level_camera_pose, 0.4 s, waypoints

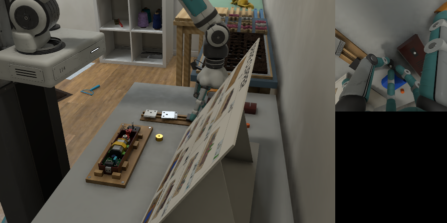R 145 536 966, 0 100 0, 95 0 -32, 23, tips 0 -19 146, 113 -37 129, 11 16 147, -11 15 146, -111 -36 131. Base. Camera 1364, 0 50 87, 100 0 0
R536634492500600500595500468023t500500500i500500500m500500500r500500500l500500500 B500500500

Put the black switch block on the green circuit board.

R536634491499600500595500468019t500503500m498497500r502498500l498499498
